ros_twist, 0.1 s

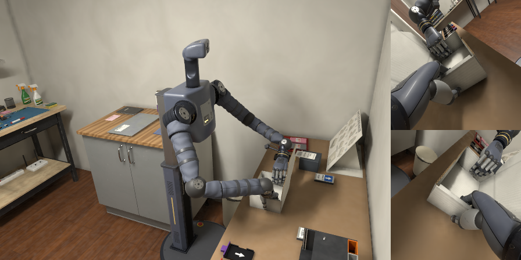R 468 -121 822, 0 -4 -100, -1 100 -4, 5, tips 15 48 123, 21 68 124, 4 68 123, -13 68 120, -27 73 109. L 467 119 827, -1 -23 -97, 2 97 -23, 4, tips 16 -41 122, 21 -59 124, 4 -60 123, -12 -61 121, -27 -64 109. Base. Camera 730 -1289 1789, -43 81 -41, 89 44 -7

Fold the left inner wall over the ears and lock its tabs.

right_twist: {linear: {x: -0.005, y: 0.012, z: 0.006}, angular: {x: 0.00, y: 0.00, z: 0.00}}
right_gripper: {position: 0.006}
right_thumb: {thumb_x: 0.000, thumb_y: -0.033, thumb_z: 0.012}
right_index: {index_x: 0.000, index_y: 0.025, index_z: 0.005}
right_middle: {middle_x: 0.000, middle_y: 0.015, middle_z: 0.004}
right_ring: {ring_x: 0.000, ring_y: 0.015, ring_z: 0.000}
right_little: {little_x: 0.000, little_y: 0.011, little_z: 0.000}
left_twist: {linear: {x: 0.002, y: 0.003, z: -0.026}, angular: {x: 0.72, y: -0.04, z: -0.03}}
left_gripper: {position: 0.000}
left_thumb: {thumb_x: -0.005, thumb_y: 0.010, thumb_z: 0.005}
left_index: {index_x: 0.000, index_y: 0.000, index_z: 0.000}
left_middle: {middle_x: 0.000, middle_y: 0.000, middle_z: 0.000}
left_ring: {ring_x: 0.000, ring_y: 0.000, ring_z: 0.000}
left_little: {little_x: 0.000, little_y: 0.000, little_z: 0.000}
cmd_vel: {linear: {x: 0.000, y: 0.000}, angular: {z: 0.00}}
